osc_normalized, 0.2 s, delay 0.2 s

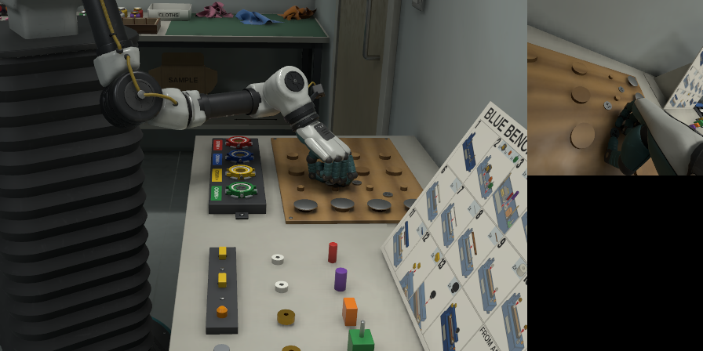R 388 -483 -4, 0 -1 -100, 39 -92 1, 9, tips 18 29 106, 18 64 107, 7 43 74, -10 40 66, -21 39 60. Base. Camera -411 -1452 551, 50 77 -39, 84 -54 2

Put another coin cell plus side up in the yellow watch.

[-0.001, -0.003, 0.004, -0.001, -0.002, -0.010, 0.88, 0.000, -0.012, -0.002, -0.001, 0.006, -0.002, 0.000, 0.000, 0.000, 0.000, 0.001, -0.006, -0.001, 0.003, -0.007, 0.000, 0.000, 0.000]
